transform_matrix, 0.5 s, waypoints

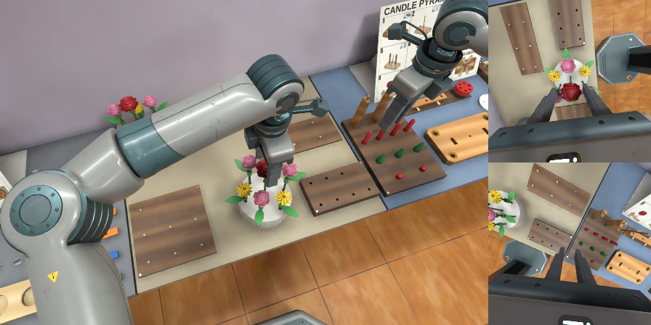R 591 -344 247, 1 0 -100, 31 -95 0, 26. L 578 -34 216, 0 0 -100, -100 1 0, 65. Base. Camera 298 90 793, 47 -12 -88, -29 -96 -2
right matrix: 0.950 0.311 0.009 0.591 0.311 -0.950 0.002 -0.344 0.009 0.001 -1.000 0.247; gripper: 0.026
left matrix: -0.006 -1.000 -0.002 0.578 -1.000 0.006 -0.001 -0.034 0.001 0.002 -1.000 0.216; gripper: 0.065
base: 0.000 0.000 0.000

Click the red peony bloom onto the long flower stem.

left matrix: -0.006 -1.000 -0.004 0.578 -1.000 0.006 0.001 -0.034 -0.001 0.004 -1.000 0.236; gripper: 0.105
